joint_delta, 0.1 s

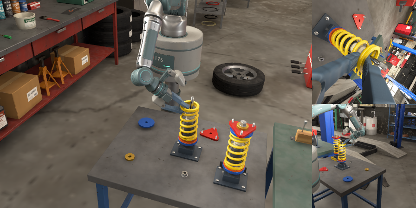R joints -14 68 72 52 72 -55, 572 327 264, -43 66 -62, -40 48 78, 11. Torso joints 343. Base. Camera 1631 728 972, -76 -39 -53, -48 88 3

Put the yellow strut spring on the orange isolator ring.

R501505496503504497489 B500500500
